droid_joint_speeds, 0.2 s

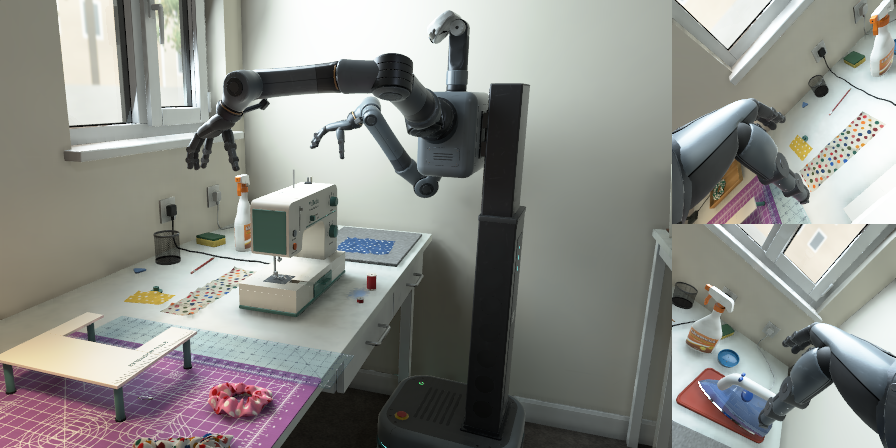R joints 22 14 -23 132 -2 -96 28, 543 -120 343, 29 2 -96, 95 8 29, 96, tips 17 -13 122, 29 106 123, 6 107 125, -18 107 121. L joints 72 114 -77 96 113 -50 -9, 524 573 368, -2 2 -100, -100 9 2, 96, tips 17 13 122, 29 -106 123, 6 -107 125, -18 -107 121. Torso joints 696. Base. Camera -339 1719 549, 41 -88 -23, -91 -42 1

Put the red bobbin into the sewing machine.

[0.00, 0.00, 0.01, -0.02, 0.01, 0.01, 0.00, 0.00, 0.000, 0.000, 0.000, 0.000, 0.000, 0.000, 0.000, 0.000, 0.000, 0.000, 0.000, 0.000, 0.00, -0.01, 0.00, 0.00, -0.01, 0.00, 0.01, 0.00, 0.000, 0.000, 0.000, 0.000, 0.000, 0.000, 0.000, 0.000, 0.000, 0.000, 0.000, 0.000, 0.000, 0.116, 0.004, 0.40]
